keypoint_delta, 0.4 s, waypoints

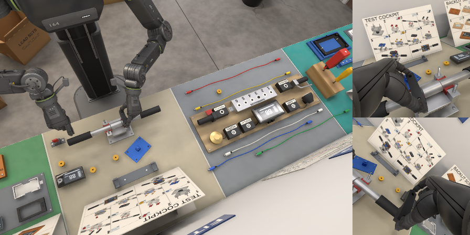R -332 812 300, 0 100 0, 44 0 -90, 47, tips 13 -2 105, 12 77 106, 5 38 53, -9 36 47, -18 35 42. L -139 891 369, -43 86 -26, -44 5 90, 47, tips 13 2 105, 14 -77 107, 5 -38 53, -9 -36 47, -18 -35 43. Base. Camera 1015, 8 92 39, 100 -9 0

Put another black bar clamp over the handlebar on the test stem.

R500500500507500487493500514t499530500i503468496m500500500r500500500l500500500 L498518499510501488497502515t501470500i500528499m500500500r500500500l500500500 B500500500
